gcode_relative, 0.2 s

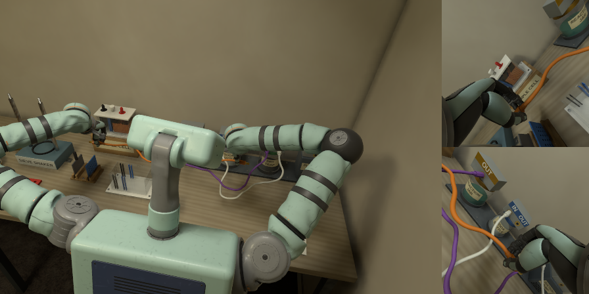R 542 -122 171, 6 -12 -99, 100 5 5, 9, tips 13 25 105, 20 47 106, 5 48 106. L 518 385 172, 4 12 -99, -100 -5 -5, 10, tips 11 -25 104, 19 -46 106, 5 -48 106. Base. Camera -249 -149 850, 78 9 -62, 17 -98 7

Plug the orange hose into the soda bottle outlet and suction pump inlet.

T1 G91 G1 X0.7 Y0.0 Z-0.4 A0.0 B0.0 C0.0 S0.0
T2 G91 G1 X0.7 Y0.0 Z-0.4 A0.0 B0.0 C0.0 S0.0
M100 (base) -0.3 0.0 0.0
